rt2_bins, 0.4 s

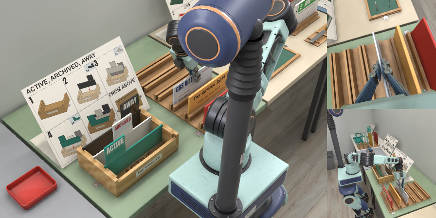R 426 -322 89, 1 -41 -91, -100 -2 0, 4. Base. Camera -480 765 1237, 52 -52 -68, -71 -70 0

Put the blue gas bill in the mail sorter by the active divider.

0 125 139 171 128 128 128 255 128 128 128
